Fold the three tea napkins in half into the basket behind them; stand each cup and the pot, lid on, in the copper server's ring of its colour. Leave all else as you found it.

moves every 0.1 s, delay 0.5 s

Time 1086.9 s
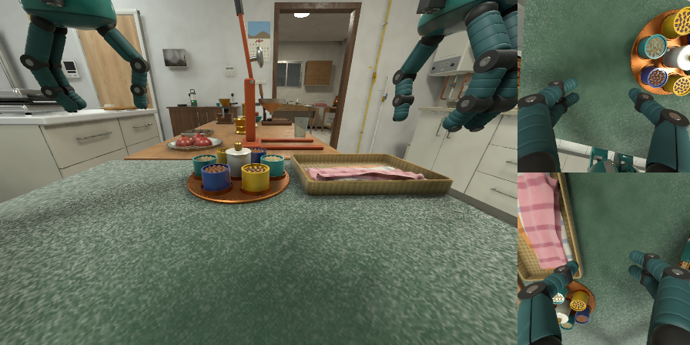C522 R552508306500600500500500400071t500455645i512544646m488544647e618454272 L438503322496599515597500526071t500545646i512457647m488457646e382436268 E500522

done
